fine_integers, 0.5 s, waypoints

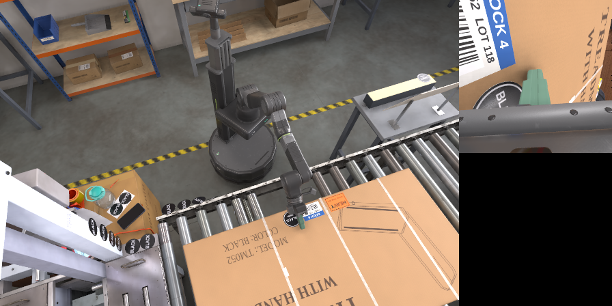R 776 -454 887, 66 -35 -66, 58 -32 75, 0. Base. Camera 832 -890 2158, -38 34 -86, 74 68 -6
77618,-45402,88746,20350,12023,5508,0,0,0,0

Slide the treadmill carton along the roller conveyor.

77338,-46201,87191,20563,12051,5220,0,-7839,-13974,-10
